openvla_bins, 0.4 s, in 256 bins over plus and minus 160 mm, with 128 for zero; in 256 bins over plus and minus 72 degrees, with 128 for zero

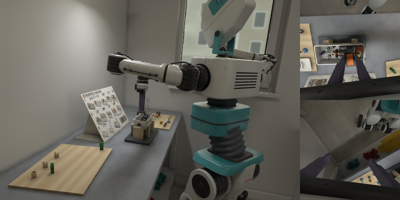R 446 -73 1411, -6 98 20, -82 6 -57, 128. L -50 63 1256, -6 98 19, -13 18 -98, 31. Base. Camera 486, 6 -98 -20

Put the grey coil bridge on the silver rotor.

128 128 128 128 128 128 255 137 125 144 127 138 130 0 128 128 128
